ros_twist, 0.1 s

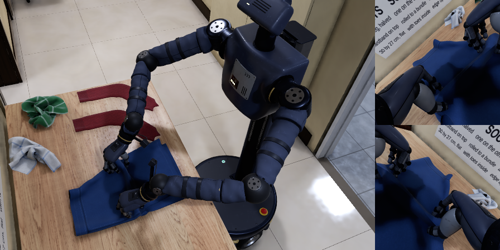R 626 -65 819, 1 11 -99, 99 12 2, 32, tips 15 8 125, 21 47 124, 4 64 126, -13 48 122, -28 49 109. L 653 108 819, -2 -10 -99, -91 41 -3, 33, tips 15 -6 124, 21 -46 124, 4 -61 126, -13 -48 121, -27 -49 110. Base. Camera 891 766 2046, -39 -55 -74, -85 52 6

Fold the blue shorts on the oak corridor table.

right_twist: {linear: {x: 0.000, y: 0.000, z: 0.000}, angular: {x: 0.00, y: 0.00, z: 0.00}}
right_gripper: {position: 0.031}
right_thumb: {thumb_x: 0.000, thumb_y: 0.000, thumb_z: 0.000}
right_index: {index_x: 0.001, index_y: 0.017, index_z: 0.007}
right_middle: {middle_x: 0.001, middle_y: -0.014, middle_z: 0.001}
right_ring: {ring_x: 0.000, ring_y: 0.000, ring_z: 0.000}
right_little: {little_x: 0.000, little_y: 0.000, little_z: 0.000}
left_twist: {linear: {x: 0.000, y: 0.000, z: 0.000}, angular: {x: 0.00, y: 0.00, z: 0.00}}
left_gripper: {position: 0.029}
left_thumb: {thumb_x: 0.000, thumb_y: 0.000, thumb_z: 0.000}
left_index: {index_x: 0.000, index_y: 0.000, index_z: 0.000}
left_middle: {middle_x: -0.003, middle_y: 0.011, middle_z: 0.002}
left_ring: {ring_x: 0.000, ring_y: 0.000, ring_z: 0.000}
left_little: {little_x: 0.000, little_y: 0.000, little_z: 0.000}
cmd_vel: {linear: {x: 0.000, y: 0.000}, angular: {z: 0.00}}
